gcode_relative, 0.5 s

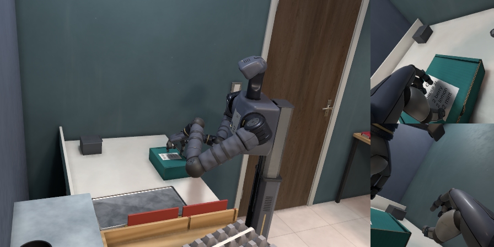R 357 -248 128, 91 -6 -41, 39 -19 90, 22, tips 15 21 125, 16 73 126, 6 43 74, -10 40 66, -22 39 59. L 412 -97 105, 5 -2 -100, -96 27 -6, 39, tips 16 -9 124, 15 -83 126, 6 -43 74, -10 -40 66, -21 -39 60. Base. Camera 567 1614 932, -11 -93 -36, -99 8 10

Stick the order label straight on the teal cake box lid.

T1 G91 G1 X0.0 Y0.0 Z0.0 A0.0 B0.0 C0.0 S24.5
T2 G91 G1 X-18.3 Y78.3 Z52.6 A0.4 B2.4 C-7.8 S40.1
T2 M100 (thumb) -2.1 -2.9 0.3
